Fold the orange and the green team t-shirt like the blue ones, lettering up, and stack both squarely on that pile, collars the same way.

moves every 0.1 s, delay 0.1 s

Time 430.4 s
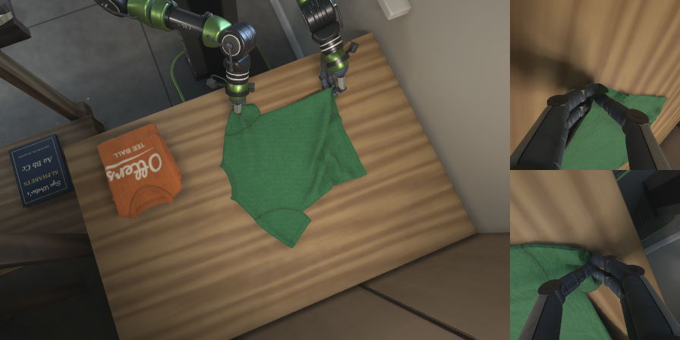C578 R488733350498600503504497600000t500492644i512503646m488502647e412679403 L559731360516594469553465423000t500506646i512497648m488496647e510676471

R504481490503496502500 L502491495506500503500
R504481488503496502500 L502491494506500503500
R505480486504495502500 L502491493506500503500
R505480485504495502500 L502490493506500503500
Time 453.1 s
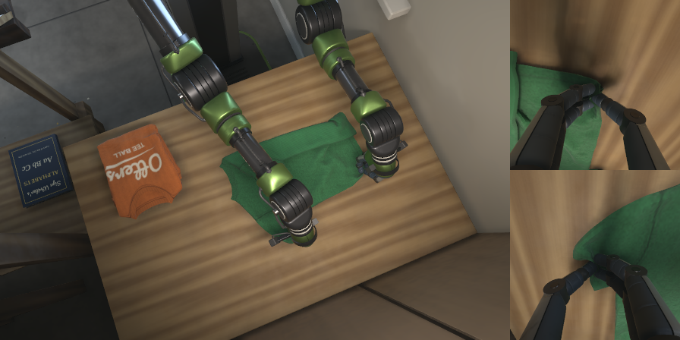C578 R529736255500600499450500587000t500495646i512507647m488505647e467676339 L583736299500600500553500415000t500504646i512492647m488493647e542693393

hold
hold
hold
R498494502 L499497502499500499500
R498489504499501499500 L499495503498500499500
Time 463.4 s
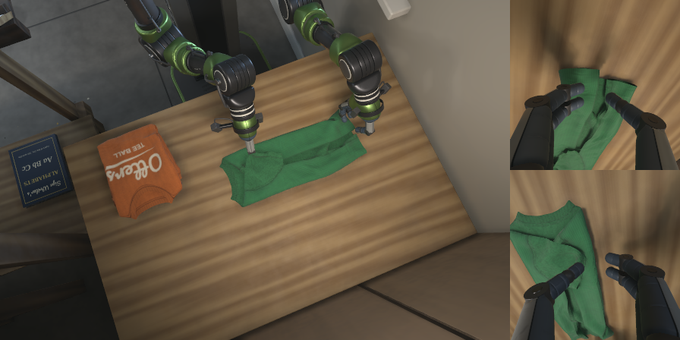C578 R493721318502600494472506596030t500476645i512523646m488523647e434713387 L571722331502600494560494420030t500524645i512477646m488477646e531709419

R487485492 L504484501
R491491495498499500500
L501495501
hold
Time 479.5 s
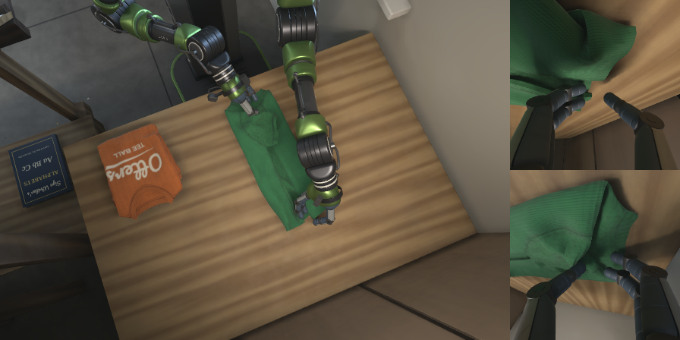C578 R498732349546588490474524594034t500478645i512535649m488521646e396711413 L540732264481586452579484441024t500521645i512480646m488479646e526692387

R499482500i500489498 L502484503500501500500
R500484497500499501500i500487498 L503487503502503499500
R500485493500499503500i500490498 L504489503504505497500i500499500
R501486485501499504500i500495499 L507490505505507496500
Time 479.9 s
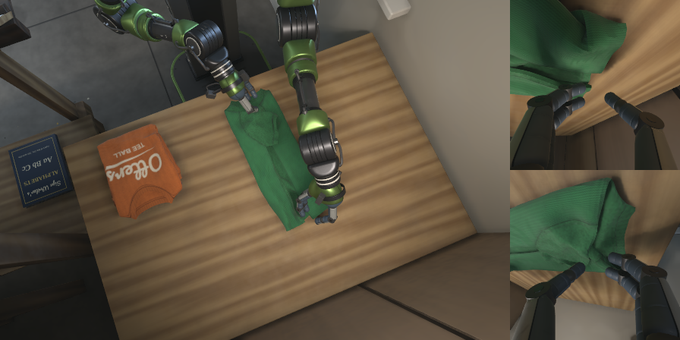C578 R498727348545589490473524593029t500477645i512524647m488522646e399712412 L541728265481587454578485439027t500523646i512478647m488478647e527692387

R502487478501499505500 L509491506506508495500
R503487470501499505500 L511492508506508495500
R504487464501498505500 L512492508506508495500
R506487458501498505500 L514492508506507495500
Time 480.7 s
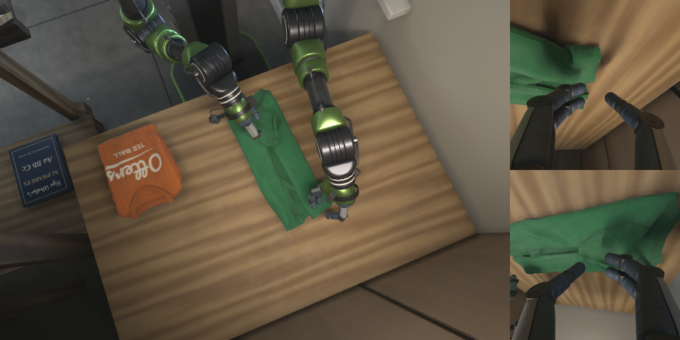C578 R501720323536593494468518593028t500477645i512522647m488522646e423715396 L548723270484594469564486425027t500523646i512478647m488478647e531689384

R513492449501499504500 L511495507505508495500
R514494451500499505500 L508496505506508495500
R516495453500499505500 L506497504506507496500
R518497455500499505500 L503498503505506497500
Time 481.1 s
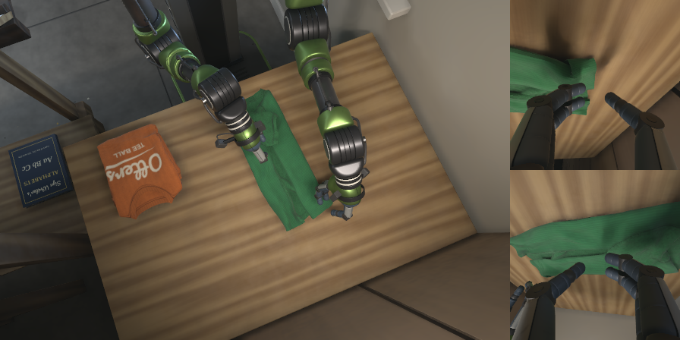C578 R506718307531595495466516593028t500477645i512522647m488522646e435712382 L551722272487596477557488419027t500523646i512478647m488478647e532687383

R520499455501499505500 L502499503504504497500
R522501454501498506500 L501499502503503498500
R523502451501498506500 L500500502502503498500
R524504450501499506500 L500501501502503499500
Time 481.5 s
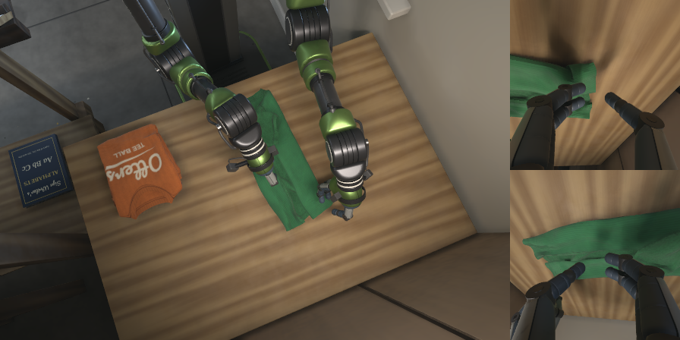C578 R513718292525597497463512592028t500477645i512522647m488522646e444707369 L552722272488597481553490416027t500523646i512478647m488478647e532685381

R524504450501499505500 L500501502502503499500
R524505452501499505500 L500501501502502499500
R522505455501499505500 L499501502502502499500
R520506460501499505500 L499502502502502499500
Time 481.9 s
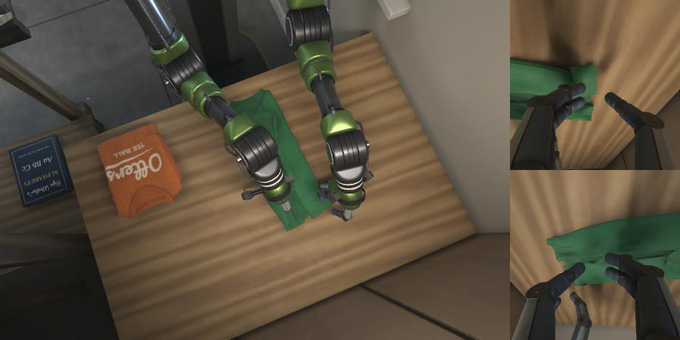C578 R520720276519598500461508592028t500477645i512522647m488522646e454698356 L552723272489598484551491414027t500523646i512478647m488478647e533684381

R517506465501499505500 L499502502502503499500
R514507471501499504500 L500503501502503498500
R512507476 L500503501502503498500
R510508481 L500504501502503498500
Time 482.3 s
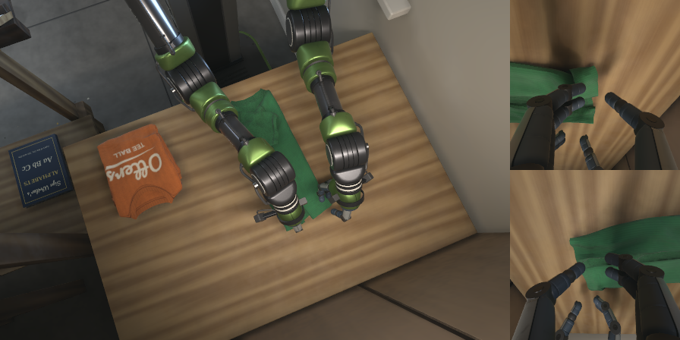C578 R526723265513599502460504592028t500477645i512522647m488522646e460689348 L552724273490599486548493412027t500523646i512478647m488478647e533684380

R509508484 L499504501503502499500
R507509487 L499505501503502499500
R506510491 L499505501502502499500
R504507494 L500504501501502499500
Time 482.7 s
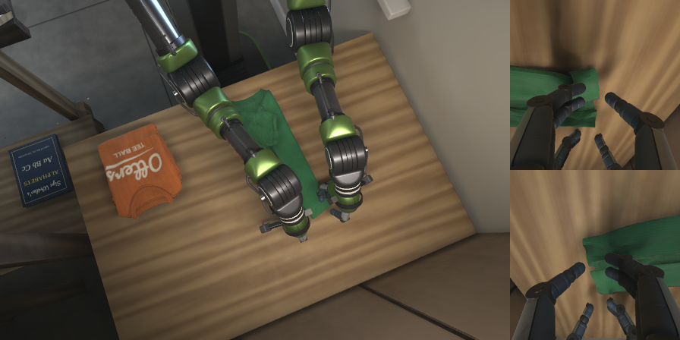C578 R528726260513599502460504591028t500477645i512522647m488522646e462685344 L552726272491599490545495411027t500523646i512478647m488478647e533682379

hold
hold
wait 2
R499502502 L498502502501500500500
R499505503500500501500 L497505503502500499500
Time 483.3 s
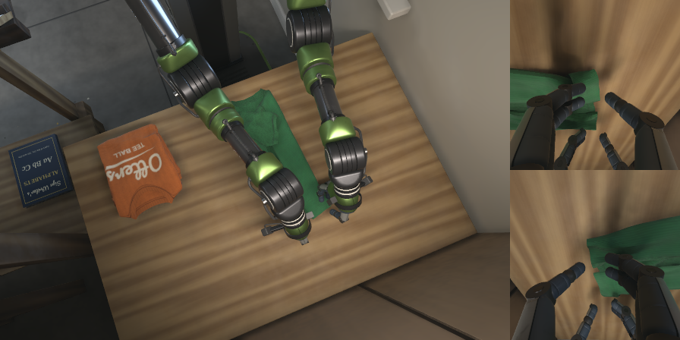C578 R529727260513599501460504591028t500477645i512522647m488522646e462684344 L552727273491599490544495411027t500523646i512478647m488478647e533682379

R499508503500500502500 L496509503
R499510503500500503500 L496510504503500498500
R499511503500500504500 L497512503
R499511503500500504500 L497512503503500498500
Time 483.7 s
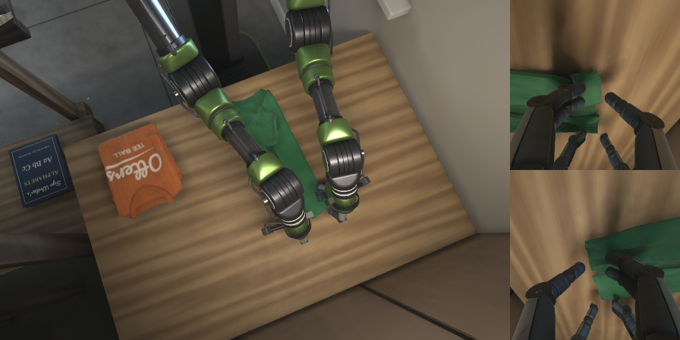C578 R529730260511599501460503591028t500477645i512522647m488522646e463684344 L551730273493599493544497410027t500523646i512478647m488478647e532682378

R500511503500500504500 L498512502503500498500
R499511502500500503500 L498511502503500498500
R500510502500500503500 L499510502
R499508501 L499509502502500499500
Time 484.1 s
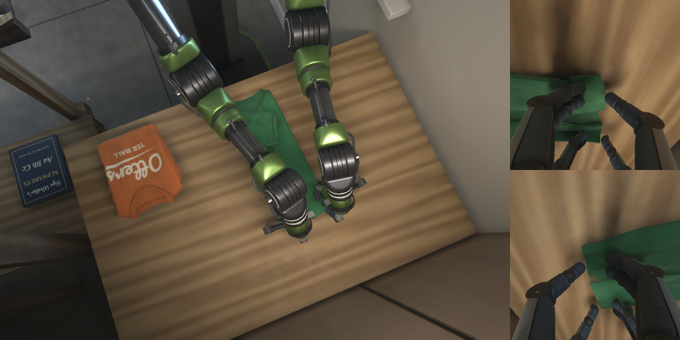C578 R529734261507600502460501591028t500477645i512522647m488522646e464684344 L551734274495600496544499410027t500523646i512478647m488478647e531681377

R500505501500499502500
hold
hold
R499500501500500500500
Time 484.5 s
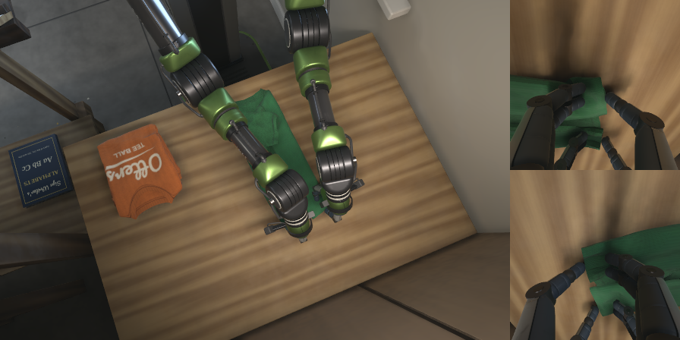C578 R529736261505600502459500591028t500477645i512522647m488522646e464683344 L551736274495600498544500410027t500523646i512478647m488478647e531681377

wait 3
Rm500500501
hold
hold
L500500501
R500500502 L499501501
R500501502m500500499 L499502501
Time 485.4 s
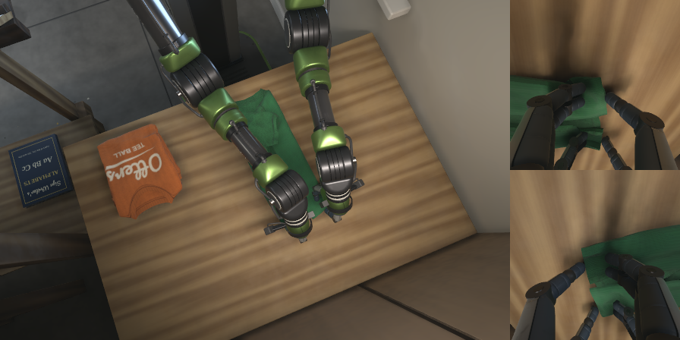C578 R528736261505600502459500591028t500477645i512522647m488522647e464683344 L551736274495600498544500410027t500523646i512478647m488478647e531680377

R500502502 L499503501
R500503501 L500503501
L500504501
L500504501i500499500
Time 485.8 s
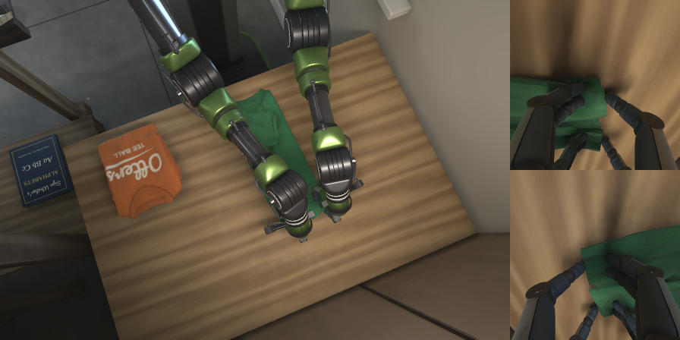C578 R529737261505600502459500591028t500477645i512522646m488522646e464683344 L551737274495600498544500410027t500523646i512479646m488478647e531680377

hold
R500502501
Li500499501
hold
Ri500500501
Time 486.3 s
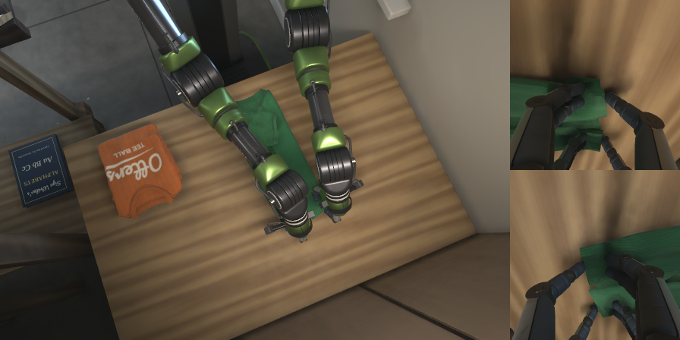C578 R529737261505600502459500591028t500477645i512522646m488522646e465683344 L551737274495600498544500410028t500523646i512478646m488478647e531680376

Rm500501501
hold
Li500499501
hold
Rt500502500i500498501m500498500 Lt500498500i500500501m500502500
R499502502t500505500i500495500m500495500 L499503503t500495500i500504501m500505500
R499502503m500495500 L498503504t500495500
R498502504t500505500i500494500m500495500 L498503505t500495500i500504500m500505500
R498502504t500505500i500495500m500495500 L498503505t500495500i500505500m500505500
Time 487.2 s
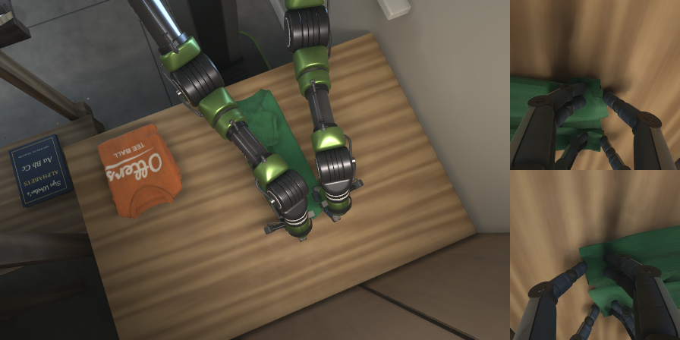C578 R528737261505600502459500591020t500481645i512519646m488518647e464683344 L550737274495600498544500410020t500519646i512481646m488482647e531681377

R498502505t500505500i500495500m500495500 L498503505t500495500i500504500m500505500
R498502505t500505500i500495500m500495500 L498503506t500495500i500504501m500505500
R498502505t500505500i500496500m500495500 L498503505t500495500i500503501m500505500
R497502505t500505500i500496501m500495500 L498503505t500495500i500503501m500505500
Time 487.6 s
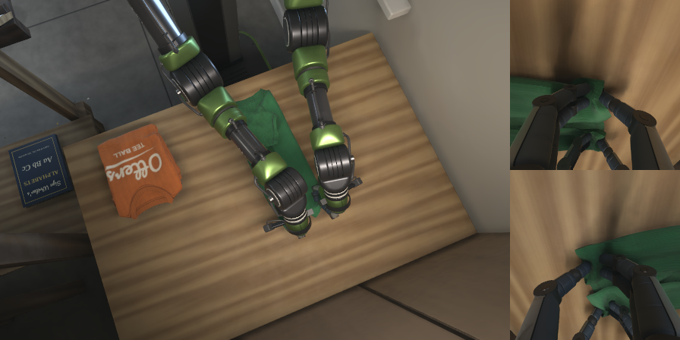C578 R528737263505600502459500591009t500487646i512513646m488513647e464685345 L550737275495600498544500410009t500513646i512486646m488487647e530682378

R498502504t500505500i500496501m500495500 L498503505t500494500i500504501m500505500
R498503503t500505500i500496501m500495500 Lt500494500i500504501m500505500
Rt500506500i500495500m500494500 Lt500493500i500504501m500505500
R499503501t500506499i500495500m500494499 Lt500497499i500505500m500506500
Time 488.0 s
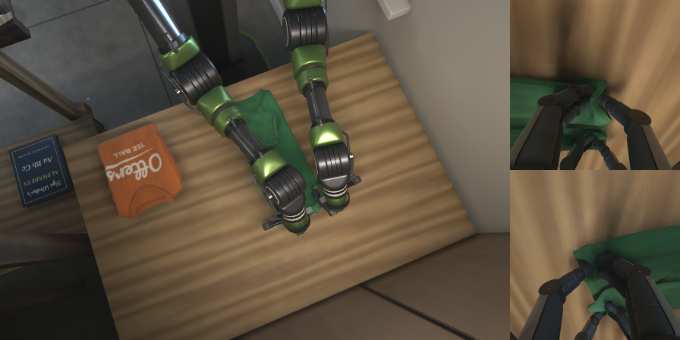C578 R527737263505600502459501591001t500491646i512509647m488508647e463686346 L549737276495600497544500410001t500509647i512491647m488491647e530683379

Rt500502499i500499500m500493499 Li500505500m500507500
Rt500506497i500497499m500495498 Lt500498498i500506500m500508499
Rt500515493i500490496m500489495 Li500506500m500502499
R500503500t500523487i500484492m500483491 Lt500495498i500502499m500505498
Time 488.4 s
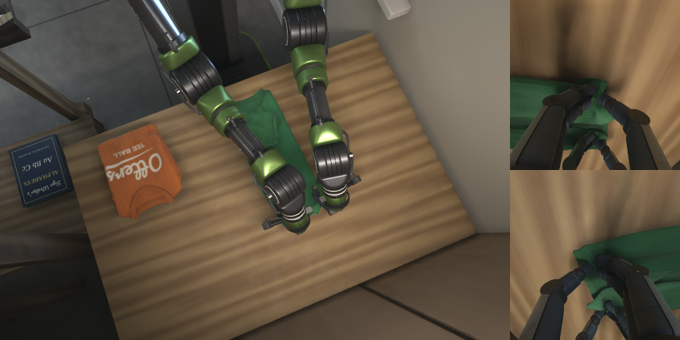C578 R527737264505600502459500591000t500491647i512508647m488507648e463686346 L549737277495600497544500410000t500510647i512494647m488493648e530683379

Rt500527484i500481490m500479489 Lt500486494i500508496m500512495
Ri500481491 Lt500478488i500514492m500518491
R499502501t500526485 Lt500474485i500518490m500522489
Rt500524486m500480490
hold
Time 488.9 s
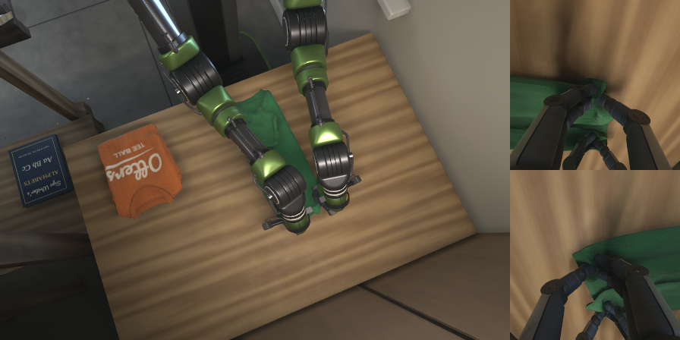C578 R527737264505600502459500591000t500493645i512506646m488506647e463686346 L549737276495600497544500410000t500508646i512495646m488495647e530683379

hold
hold
R499495502 L499497503
R498489504499501500500 L498491505499500499500
R497483506498501499500 L497485507
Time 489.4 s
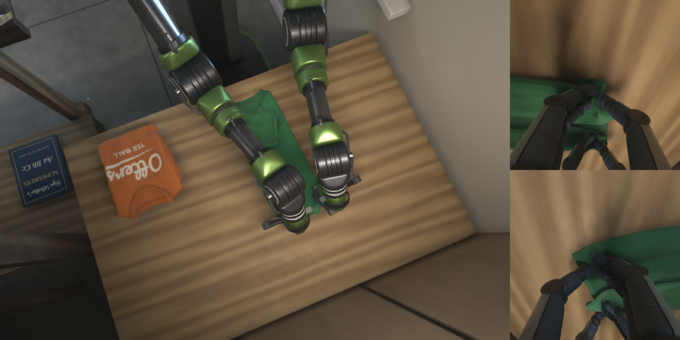C578 R527736264505600502459500591000t500493645i512506646m488506647e463686346 L549736277495600497544500410000t500508645i512496646m488495647e530684380

R496478508 L496479508497500499500
R495476511498500498500 L495477510497500499500
R495475512498500498500 L494476511497500499500
R494476513497500498500 L494477512497500499500
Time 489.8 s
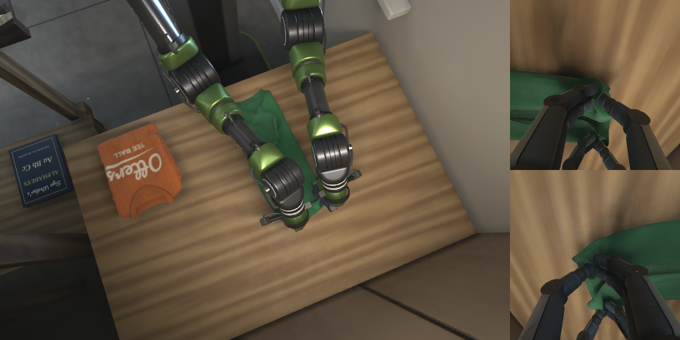C578 R526729266507600499460503591000t500493645i512506646m488506647e461690349 L548730279497600494544496410000t500508645i512496646m488495647e529688383

R493476513497500499500 L494477513497500499500
R492476514497500499500 L493477514497500499500
R492476516498500499500 L492476516497500499500
R491475518497500498500 L491476518497500499500
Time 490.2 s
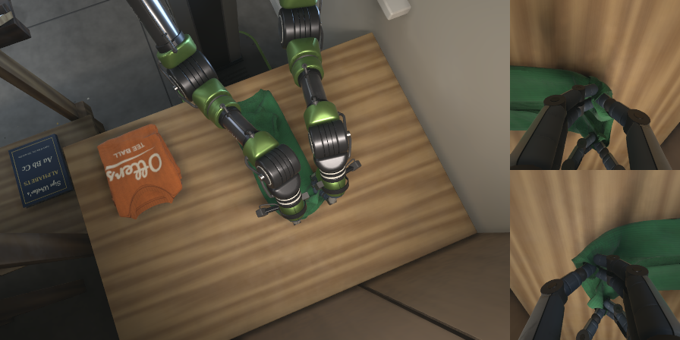C578 R524722270509600496460507591000t500493645i512506646m488506647e459693353 L546723283498600491544493411000t500508645i512496646m488495647e527692387

R490475520497500498500 L491476519497500499500
R489476522497500498500 L490477520497500499500
R488477523497500498500 L489478522497500499500
R487478525 L488479524497500499500
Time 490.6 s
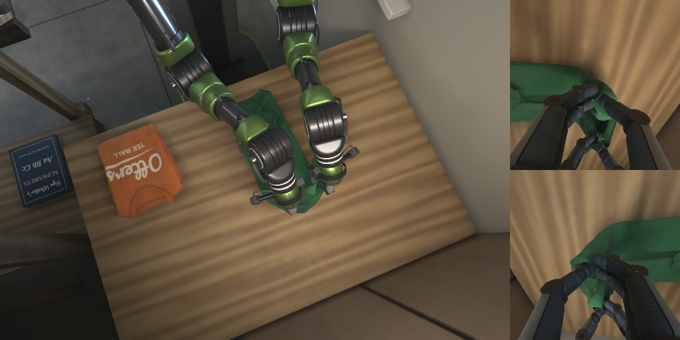C578 R520714277511599493460511591000t500493645i512506646m488506647e456697357 L543715289499599487544489411000t500508645i512496646m488495647e526695391

R486479526497500498500 L487479526497499498500
R486479528497500498500 L486480527497499498500
R485481530497501498500 L486481528497499499500
R485482531497501498500 L485484529497500499500
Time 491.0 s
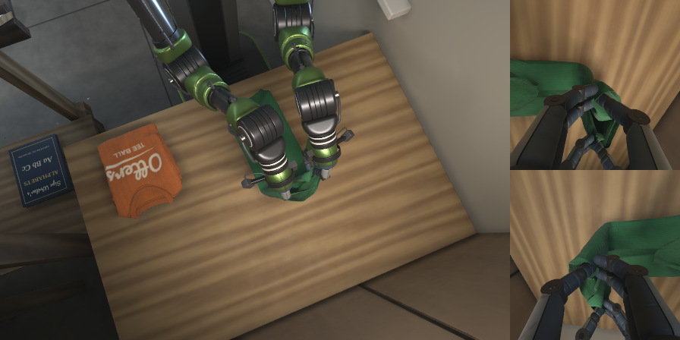C578 R516707285514598489461516591000t500493645i512506646m488506647e453701362 L538709297501599483544485412000t500508645i512496646m488495647e523700397

R484485532497501499500 L485485530496500499500
R484487533497500499500 L484487532496500499500i500517491
R483489534497500498500 L484489532496500499500
R482490534497500498500 L483491533497500499500
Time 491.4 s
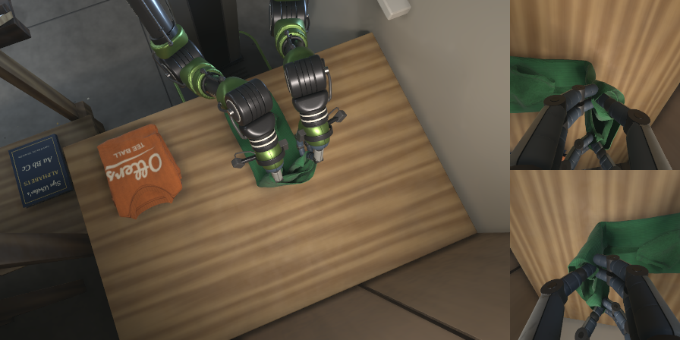C578 R511703295515598485462520590000t500493645i512506646m488506647e449705369 L533704307502598479544480413000t500508645i512496646m488495647e521704404

R482493535497500498500 L483493533497500498500
R482495535497500498500 L483495534497500498500
R482498535497500498500 L483498534497499498500
R482500535497501498500 L483500534496499499500
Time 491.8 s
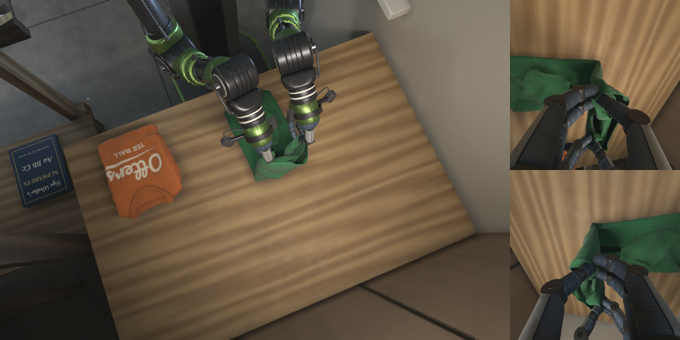C578 R505701306518597482462524589000t500493645i512506646m488506647e443710377 L528703317504597475544476413000t500508645i512496646m488495647e518708413

R483502534497501498500 L483502533496499499500
R483505534497500498500 L484504532496500499500
R483507533496500498500 L484507531497500499500
R484510532497500498500 L485509530497500499500
